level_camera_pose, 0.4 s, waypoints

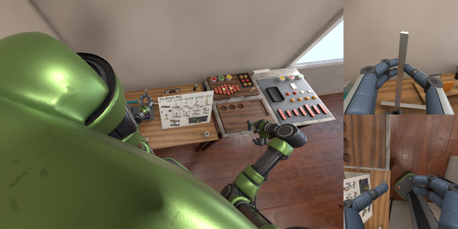R 465 709 209, 8 100 1, 32 -2 -95, 46, tips 0 -32 129, 12 31 131, -12 31 131. L -192 810 546, 6 -4 100, 100 6 -6, 8, tips 0 13 145, 12 -12 146, -12 -12 146. Base. Camera 1029, 0 90 43, 100 0 0
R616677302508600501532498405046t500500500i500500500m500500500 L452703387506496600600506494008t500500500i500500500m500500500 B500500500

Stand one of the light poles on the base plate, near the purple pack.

Rt500499500m500499500 L450708388502500600600500498000t500479491i500521489m500520490
